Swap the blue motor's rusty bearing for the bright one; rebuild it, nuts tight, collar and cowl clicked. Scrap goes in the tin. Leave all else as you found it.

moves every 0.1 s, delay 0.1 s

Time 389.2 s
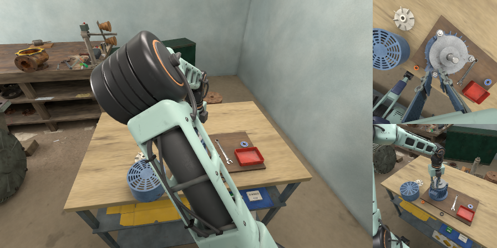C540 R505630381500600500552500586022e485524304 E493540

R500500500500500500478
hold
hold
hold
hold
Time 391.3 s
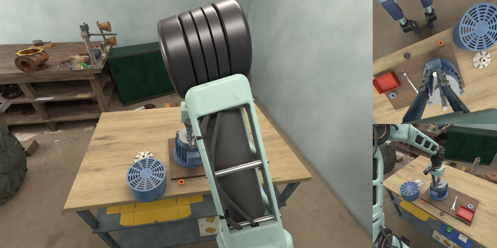C540 R505629381500600500402500478012e505515306 E493540

R499501501500446501500
R498501501500447501500
R498501501499447501500
R498501501499446501500
R498501501500446501500
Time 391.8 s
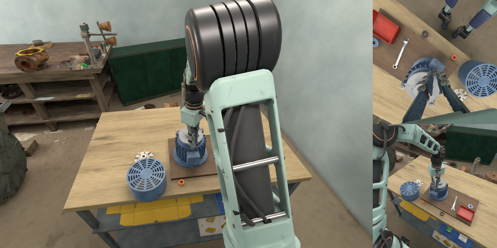C540 R505629381501600500467500406012e512514307 E493540

R498501500500446501500
R497501500499447501500e508499502
R497502500499446501500
R497502500499446502500
R498502500499446502500
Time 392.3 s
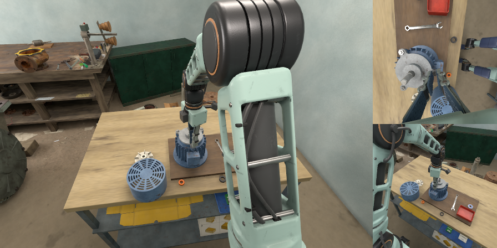C540 R505629381501600500561500421012e518513308 E493540

R498502499499445501500
R498502499500447501500
R498502499499451501514
R499504499499469501521e504501502
R500502500500488501500
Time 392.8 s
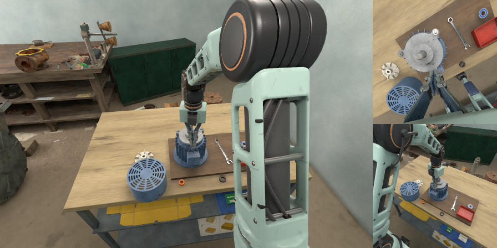C540 R505629381501600500600499496010e523513309 E493540

R500503500500498501500
R501503500500505501500
R501503500500524500500
R500503500500543500500
R500503500500552500500
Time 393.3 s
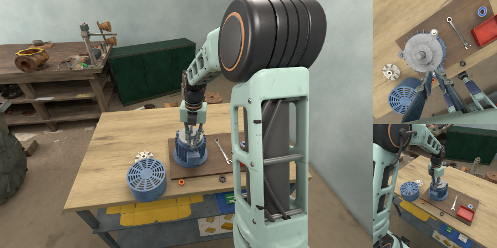C540 R505629381500600501595500467020e522513308 E493540

R500503500500555500500
R500503500500556500500
R500502499500555500500
R500502499500555500500
R499502499500555499500e485502499
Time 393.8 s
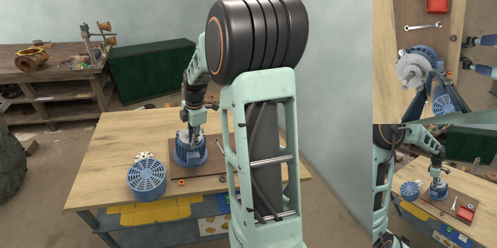C540 R505629381500600501524501403020e517513307 E493540

R499502499500556499500
R499502499500556500500
R500502499500556500500
R500502500500555500500
R500502500500555500500e484504499
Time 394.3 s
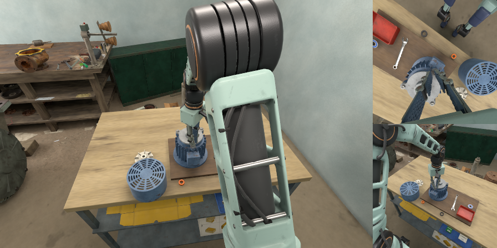C540 R505629381500600500430500428020e510514306 E493540

R500502500500556500500
R499502499500555499500
R499501500500555499500
R500501500500555500500
R500501500501556500500
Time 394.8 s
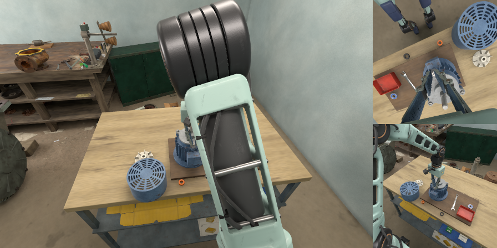C540 R505629381500600500401500511020e504515305 E493540

R500501500501555499500
R500502500500555499500e481507499
R500502501500556500500
R501502500500555499500
R501501500500554499500
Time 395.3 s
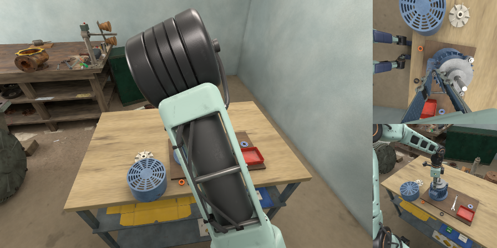C540 R505629381500600500466500594020e494519304 E493540

R501501500501554499500
R501501500501555499500e478512498
R500500500500551500500
R499500501500532500500
hold
